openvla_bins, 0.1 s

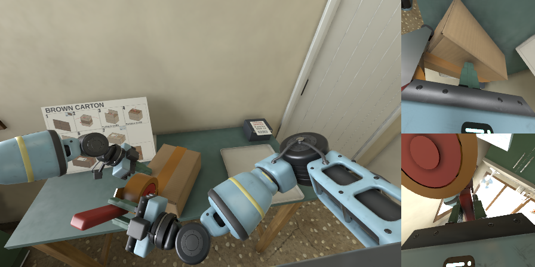R -208 178 393, -94 -22 25, -25 96 -13, 22. L -195 139 611, 57 51 65, -26 -63 73, 0. Base. Head -9 40. Camera 620, 0 -76 -64

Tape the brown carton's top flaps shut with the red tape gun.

126 134 123 128 128 128 0 128 128 128 128 128 128 1 128 128 128 128 128
